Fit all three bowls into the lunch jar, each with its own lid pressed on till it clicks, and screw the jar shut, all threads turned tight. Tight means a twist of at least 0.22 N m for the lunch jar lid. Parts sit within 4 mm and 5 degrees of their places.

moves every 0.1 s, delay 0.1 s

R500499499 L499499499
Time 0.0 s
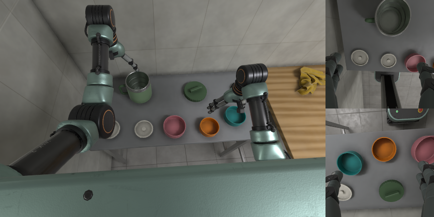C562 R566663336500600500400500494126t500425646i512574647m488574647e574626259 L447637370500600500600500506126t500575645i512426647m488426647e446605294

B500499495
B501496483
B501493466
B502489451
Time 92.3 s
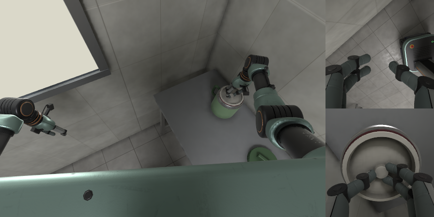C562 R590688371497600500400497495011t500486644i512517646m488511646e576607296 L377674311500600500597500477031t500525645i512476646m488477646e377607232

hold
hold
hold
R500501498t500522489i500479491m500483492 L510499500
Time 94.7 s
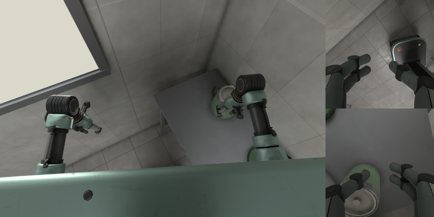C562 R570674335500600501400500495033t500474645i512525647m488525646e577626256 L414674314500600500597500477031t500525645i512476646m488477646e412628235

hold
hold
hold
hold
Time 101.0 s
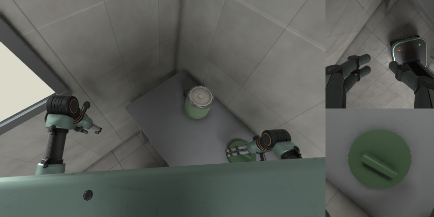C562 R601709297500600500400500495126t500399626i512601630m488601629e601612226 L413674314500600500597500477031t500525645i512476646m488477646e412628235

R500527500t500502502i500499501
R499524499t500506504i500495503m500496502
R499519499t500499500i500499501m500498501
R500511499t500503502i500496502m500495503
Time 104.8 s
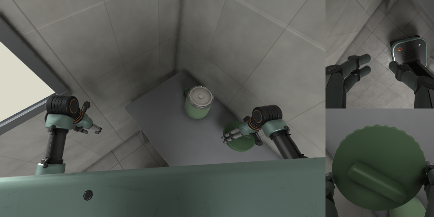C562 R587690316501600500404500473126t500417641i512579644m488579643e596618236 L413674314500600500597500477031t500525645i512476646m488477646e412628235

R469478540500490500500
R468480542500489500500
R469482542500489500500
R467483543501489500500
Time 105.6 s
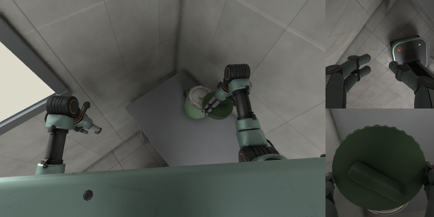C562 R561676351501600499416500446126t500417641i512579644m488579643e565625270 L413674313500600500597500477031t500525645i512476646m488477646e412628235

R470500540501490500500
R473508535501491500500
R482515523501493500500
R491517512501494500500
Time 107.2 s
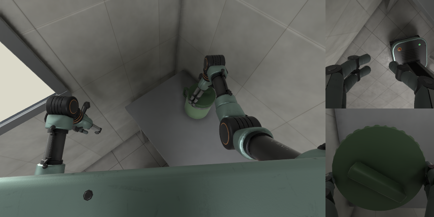C562 R547686369500600500427500432126t500417641i512579644m488579643e551616290 L413674313500600500597500477031t500525645i512476646m488477646e412628234

R501505499
R500504499
hold
hold
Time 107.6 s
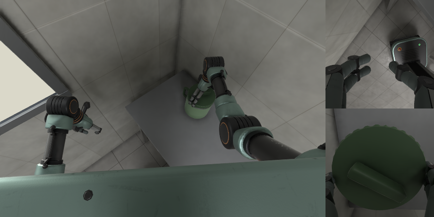C562 R547687370501600501427501432126t500417641i512579644m488579643e551616291 L414675314500600500597500477031t500525645i512476646m488477646e413628235

R500504500499512501500
R500504500499525500500
R500504500500540500500
R500504499500549501500t500537510
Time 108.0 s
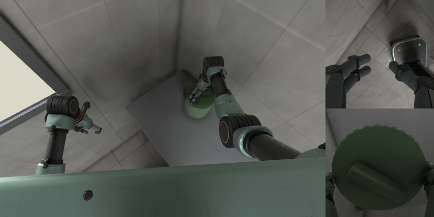C562 R547687370501600500413501450126t500417641i512579644m488579643e551615292 L414675314500600500597500477031t500525645i512476646m488477646e413628235

R500504500500554501500
R500504500500555500500
R501504500500555500500
R501504500500556501500
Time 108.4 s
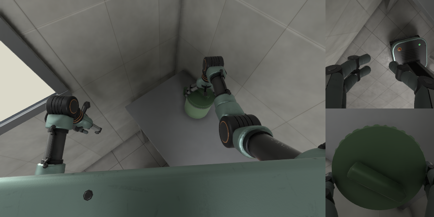C562 R547688370501600500403501524126t500417641i512579644m488579643e551615292 L414675314500600500597500477031t500525645i512476646m488477646e412628235

R501504500500556501500
R501504500500555500500
R501504500500555500500
R501504499500555500500
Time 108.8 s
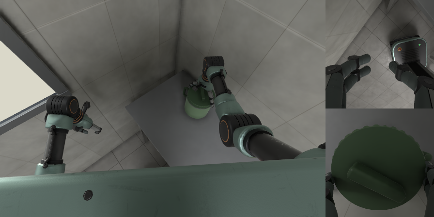C562 R547688370500600500449500586126t500416641i512578644m488578644e551615292 L414675314500600500597500477031t500525645i512476646m488477646e413628235

R501504499500555500500
R501504499500556500500
R501504499500555500500
R501504499500555500500
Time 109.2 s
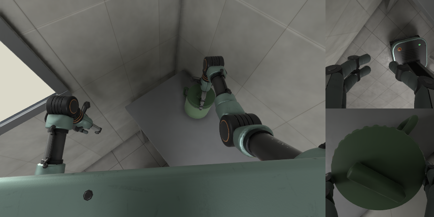C562 R547688371500600500525500597126t500416641i512578644m488578644e551615292 L413674314500600500597500477031t500525645i512476646m488477646e412628235

R501504499500555500500
R501504499500555500500
R501504499500556500500
R501504499500556500500
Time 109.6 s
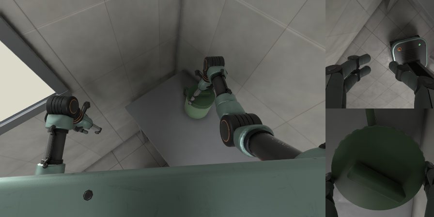C562 R548688371500600500586500551126t500416641i512578644m488578644e552615293 L413674314500600500597500477031t500525645i512476646m488477646e412628235

R501504499500555500500
R501504499499555500500
R501504498499556500500
R500504499499555499500
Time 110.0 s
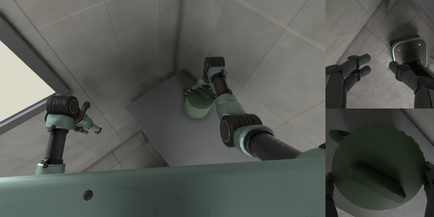C562 R548688370500600500597500476126t500416641i512578644m488578644e552615293 L413674314500600500597500477031t500525645i512476646m488477646e412628235

R500504499500556499500
R500504499500554500500
R501504498499545500500
R501504498499533500500
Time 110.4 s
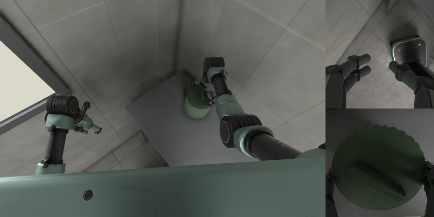C562 R548689370500600501553501415126t500417641i512578644m488578644e552615292 L414674314500600500597500477031t500525645i512476646m488477646e412628235

R501504498499518500500
hold
hold
hold
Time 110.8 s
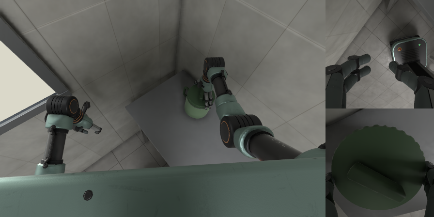C562 R548689370500600500534500406126t500416641i512578644m488578644e552615292 L414674314500600500597500477031t500525645i512476646m488477646e413628235

R501504499t500518507i500484506m500487505
R501503499t500499500i500500501m500500501
R500502499t500498499i500501499m500501499
R500501499t500497498i500502498m500502498
R500499499t500497498i500502498m500503498
R500498499500498500500t500493494i500507495m500508494
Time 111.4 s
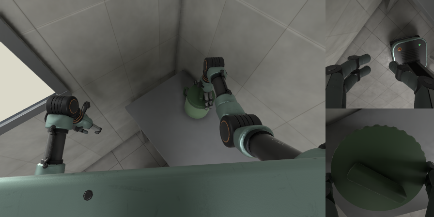C562 R547689370500600499534500406126t500413639i512582642m488581642e551615291 L413674313500600500597500477031t500525645i512476646m488477646e412628235

R500498499500489500500t500491492i500513490m500516489
R500498498500477500500t500494494i500510492m500512492
R500499498501463500500t500497498i500506496m500505497
R501499499501453500500
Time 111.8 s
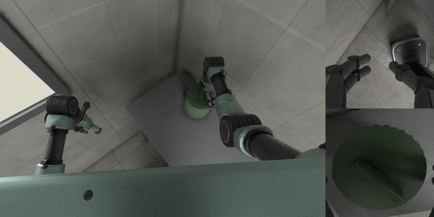C562 R547688370500600500553500415126t500406632i512592634m488594633e551615292 L414674313500600500597500477031t500525645i512476646m488477646e412628234

R501500499500448500500t500501501
R501499499500448500500
R500499499500447500500
R500499499500447500500
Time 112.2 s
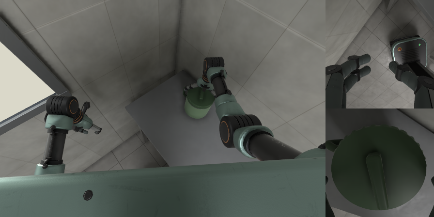C562 R548689369500600500596500473126t500406633i512593635m488593634e551615291 L413674313500600500597500477031t500525645i512476646m488477646e412628234

R500499499500448501500
R500499498500448501500
R501499499500448500500
R501499499500447500500
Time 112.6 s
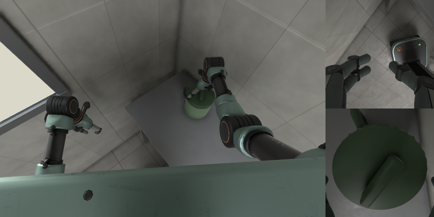C562 R547689369500600500589500546126t500406633i512593635m488593634e551615291 L413674313500600500597500477031t500525645i512476646m488477646e412628234

R500499499500448500500
R500499498500448500500
R500499499500447501500
R500499499500447501500
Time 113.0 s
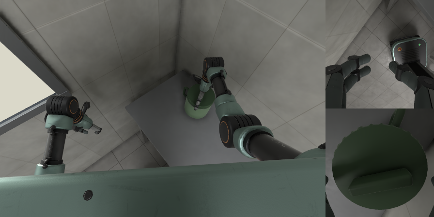C562 R547689369500600500534500594126t500406633i512593635m488593634e551615291 L413674313500600500597500477031t500525645i512476646m488477646e412628234

R501499499500447500500
R501499499500448500500
R500499499500447500500
R500499499500448501500
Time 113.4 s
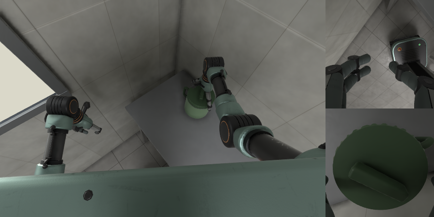C562 R547689370500600500460500592126t500406633i512593635m488593634e551615291 L413674313500600500597500477031t500525645i512476646m488477646e412628234

R500499498500448501500
R501499499500447500500
R501499499500448500500
R500499499500448500500
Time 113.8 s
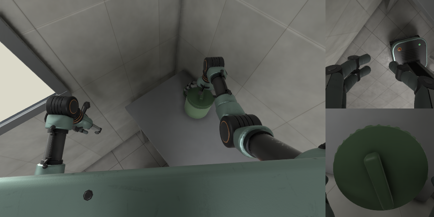C562 R547689370500600500408500540126t500406633i512593635m488593634e551615291 L413674313500600500597500477031t500525645i512476646m488477646e412628234

R500499499500448500500
R500499499500449501500
R500499499500459501500
R501499499500469500500
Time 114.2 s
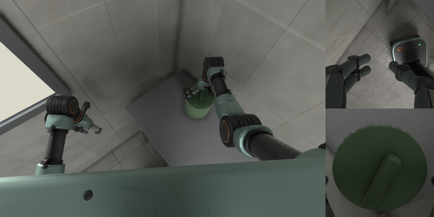C562 R547689370500600499405500470126t500406633i512593635m488593634e551615291 L414674313500600500597500477031t500525645i512476646m488477646e412628234

R501499499501483500500
hold
R500499498500499500500
hold
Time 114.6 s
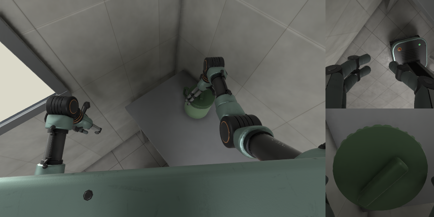C562 R547689370500600500413500450126t500406633i512593635m488593634e551615291 L413674313500600500597500477031t500525645i512476646m488477646e412628234

R500499499t500504504i500497502m500497502
Rt500505504i500496502m500496502
Rt500506504m500496502
Rt500508505i500494504m500494504
Rt500506504
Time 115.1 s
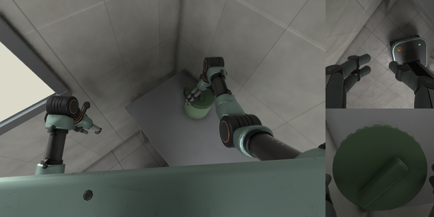C562 R547689370500600500413500450126t500411637i512590636m488590636e551615291 L413674313500600500597500477031t500525645i512476646m488477646e412628234

Rt500504503
Rt500503502i500496503m500496503
Rt500504502i500496503m500496503
Rt500504503i500495503m500496503
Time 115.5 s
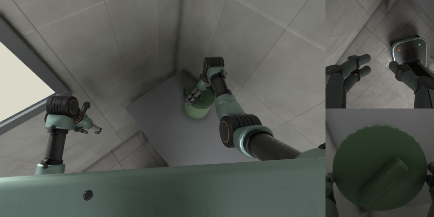C562 R547689370500600500413500450126t500416640i512585640m488585640e551615291 L413674313500600500597500477031t500525645i512476646m488477646e412628234

Rt500499499i500495503m500495503
Rt500504502i500495502
Rt500519507i500485506m500485506
Rt500534510i500475508m500476508
Rt500538509i500472508m500472508
Rt500538509i500471508m500471508
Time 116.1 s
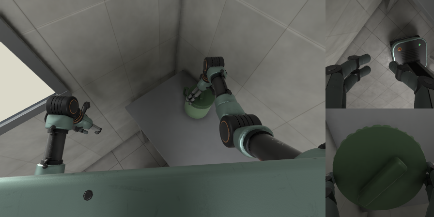C562 R547688370500600500413500450126t500419642i512581642m488581642e551615292 L413674313500600500597500477031t500525645i512476646m488477646e412628234

Ri500470509
hold
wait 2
R500501499500512500500
R500502499500525500500
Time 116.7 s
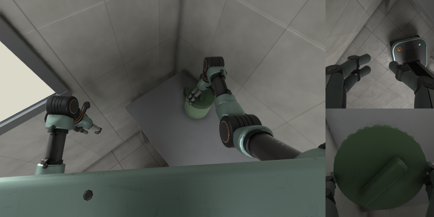C562 R548688370501600500413500451126t500420642i512581642m488581642e551615292 L414675313500600500597500477031t500525645i512476646m488477646e412628235

R500503499500539501500
R500503499500549501500
R501504499500555500500
R501504499500555500500
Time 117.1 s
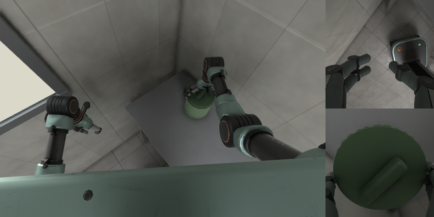C562 R548689370500600500400500508126t500419642i512581642m488581642e552615292 L414674314500600500597500477031t500525645i512476646m488477646e412628235

R501504499500554500500
R501504499500555500500
R501504499500556500500
R501504499500555500500
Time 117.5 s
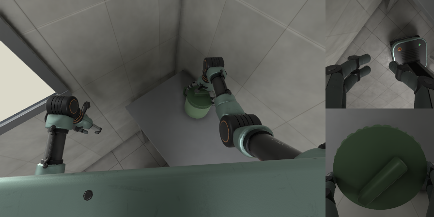C562 R547689370500600500434500575126t500419642i512581642m488581642e552615292 L414675314500600500597500477031t500525645i512476646m488477646e413628235

R501504499500554500500
R501504499500555500500
R502504499500555500500
R502504499500556500500
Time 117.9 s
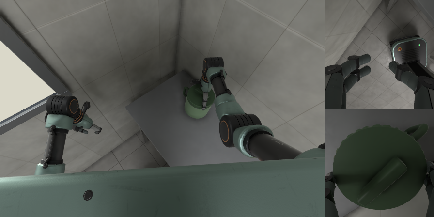C562 R547689370500600500505500600126t500419642i512581642m488581642e551615292 L414675314500600500597500477031t500525645i512476646m488477646e413628235

R502505498500556500500
R502506498500555500500
R502507498499555500500
R502507498499555500500
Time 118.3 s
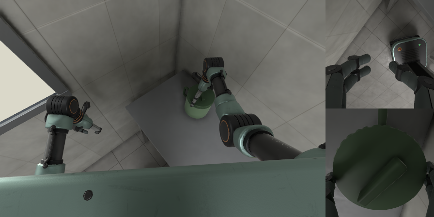C562 R547689370500600500574500567126t500419642i512581642m488581642e552615292 L414675314500600500597500477031t500525645i512476646m488477646e413628235

R502508498499554500500
R502509498500555500500
R501509498499556500500
R501509497499553500500
